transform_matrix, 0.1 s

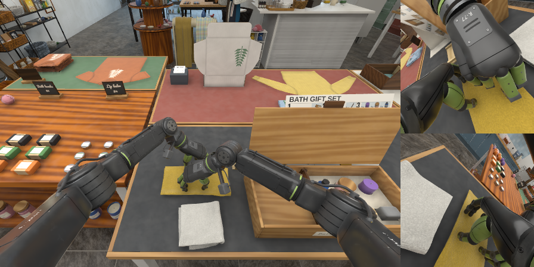R 470 21 25, 8 1 -100, 2 100 1, 49, tips 15 15 125, 23 79 125, 6 79 125, -10 40 66, -21 39 60. L 556 14 24, -7 -1 -100, 0 100 -1, 50, tips 15 -14 125, 24 -79 125, 6 -79 125, -10 -40 66, -21 -39 59. Base. Head 0 43. Camera 108 0 637, 73 0 -68, 0 -100 0
right matrix: -0.997 0.016 0.079 0.470 0.017 1.000 0.008 0.021 -0.079 0.009 -0.997 0.025; gripper: 0.049; thumb: 0.015 0.015 0.125; index: 0.023 0.079 0.125; middle: 0.006 0.079 0.125; ring: -0.010 0.040 0.066; little: -0.021 0.039 0.060
left matrix: -0.998 -0.002 -0.067 0.556 -0.002 1.000 -0.006 0.014 0.067 -0.006 -0.998 0.024; gripper: 0.050; thumb: 0.015 -0.014 0.125; index: 0.024 -0.079 0.125; middle: 0.006 -0.079 0.125; ring: -0.010 -0.040 0.066; little: -0.021 -0.039 0.059
base: 0.000 0.000 0.000
head: 0.000 0.750

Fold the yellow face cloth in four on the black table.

right matrix: -0.997 0.016 0.079 0.470 0.017 1.000 0.008 0.020 -0.079 0.009 -0.997 0.022; gripper: 0.050; thumb: 0.015 0.014 0.125; little: -0.021 0.040 0.060
left matrix: -0.998 -0.002 -0.067 0.555 -0.002 1.000 -0.006 0.015 0.067 -0.006 -0.998 0.021
